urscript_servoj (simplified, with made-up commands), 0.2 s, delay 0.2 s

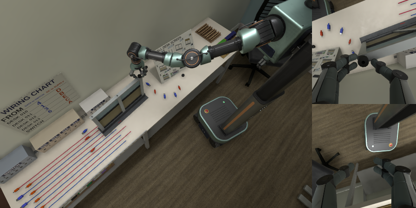R joints -49 9 120 9 -74 -85, 131 -256 84, -5 4 -100, 2 100 4, 45, tips 0 -31 145, 12 30 146, -12 30 146. L joints 29 61 39 50 -89 -138, 387 747 294, 0 -2 -100, 9 100 -2, 31, tips 0 25 146, 12 -24 147, -12 -23 147. Torso joints 878. Base. Camera -274 971 1271, 39 -21 -90, -47 -88 0
right: servoj([-0.8476, 0.1564, 2.1010, 0.1562, -1.2967, -1.4839])
right: rq_move(165)
right: set_thumb([0.000, -0.031, 0.145])
right: set_index([0.012, 0.030, 0.146])
right: set_middle([-0.012, 0.030, 0.146])
left: servoj([0.5123, 1.0644, 0.6720, 0.8798, -1.5608, -2.4117])
left: rq_move(192)
left: set_thumb([0.000, 0.025, 0.146])
left: set_index([0.012, -0.024, 0.147])
left: set_middle([-0.012, -0.023, 0.147])
set_torso([0.878])
set_base([0.000, 0.000, 0.0000])

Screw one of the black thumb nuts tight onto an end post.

right: rq_move(164)
right: set_thumb([0.000, -0.032, 0.145])
right: set_index([0.012, 0.031, 0.146])
right: set_middle([-0.012, 0.031, 0.146])
left: servoj([0.4406, 1.0898, 0.7288, 0.9531, -1.5430, -1.4763])
left: set_thumb([0.000, 0.025, 0.145])
left: set_index([0.012, -0.023, 0.146])
left: set_middle([-0.012, -0.024, 0.147])
set_base([0.000, 0.000, -0.0001])
